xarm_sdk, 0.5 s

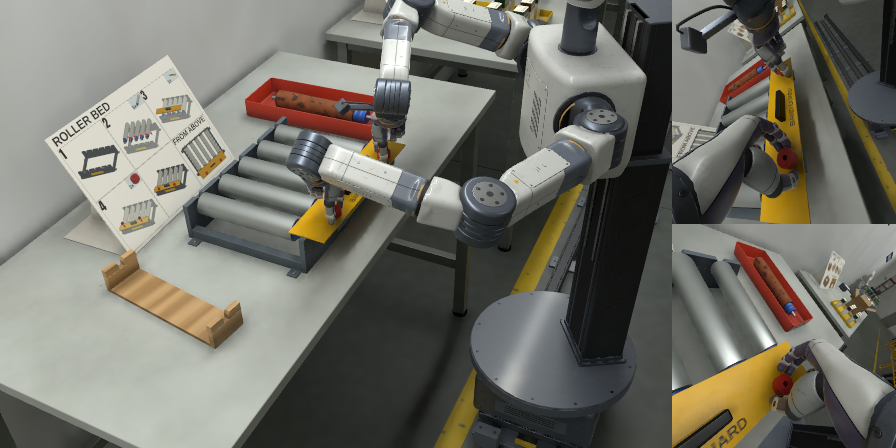R 471 10 108, 0 0 -100, -4 -100 0, 37, tips 15 21 125, 24 72 126, 6 73 125, -10 39 63, -21 39 58. L 596 215 108, 0 1 -100, 21 98 1, 37, tips 15 -21 124, 24 -72 125, 6 -73 125, -10 -41 62, -21 -39 58. Base. Camera 626 1477 1032, -2 -80 -60, -100 7 -5
right.set_servo_cartesian([471.4, 9.7, 107.5, -179.7, 0.1, -2.0])
right.set_gripper_position(327)
right.move_thumb(14.9, 20.6, 124.5)
right.move_index(24.2, 72.2, 125.5)
right.move_middle(6.4, 72.7, 124.9)
right.move_ring(-9.7, 39.2, 62.6)
right.move_little(-21.3, 39.2, 57.8)
left.set_servo_cartesian([595.6, 215.0, 108.0, 179.4, -0.3, 167.7])
left.set_gripper_position(326)
left.move_thumb(15.4, -20.7, 123.9)
left.move_index(23.9, -72.3, 125.4)
left.move_middle(6.4, -72.8, 125.2)
left.move_ring(-9.6, -40.7, 62.3)
left.move_little(-21.1, -39.1, 58.0)
base.move(0.0, 0.0, 0.0)

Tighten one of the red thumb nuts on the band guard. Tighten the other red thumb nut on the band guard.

right.set_servo_cartesian([469.9, 10.5, 109.5, -179.9, 0.0, 56.3])
right.set_gripper_position(326)
right.move_thumb(14.9, 20.9, 124.6)
right.move_index(24.2, 72.3, 125.5)
right.move_middle(5.9, 72.4, 125.0)
right.move_ring(-9.7, 39.3, 64.9)
right.move_little(-21.2, 38.9, 59.3)
left.set_servo_cartesian([593.5, 216.4, 110.0, 179.9, 0.0, 226.2])
left.set_gripper_position(324)
left.move_thumb(15.6, -20.2, 123.9)
left.move_index(23.9, -72.2, 125.6)
left.move_middle(6.4, -72.7, 125.2)
left.move_ring(-10.2, -40.6, 65.3)
left.move_little(-21.0, -39.3, 58.8)
base.move(-0.1, 0.0, 0.0)
